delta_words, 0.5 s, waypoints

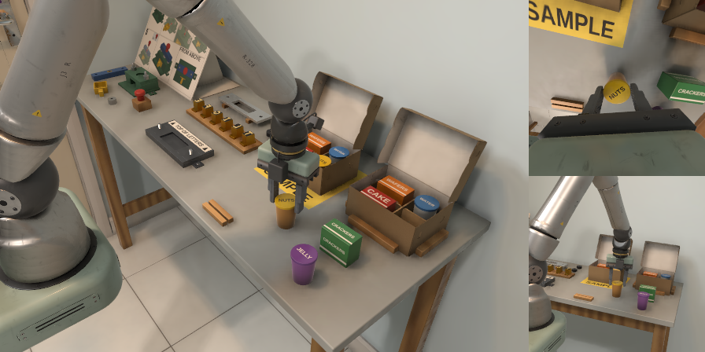R 43 548 671, 0 100 0, 82 0 -57, 49. Base. Camera 610, 0 59 81, 100 0 0

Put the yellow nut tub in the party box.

R up 18 tipaway 0 close 4 B500500500
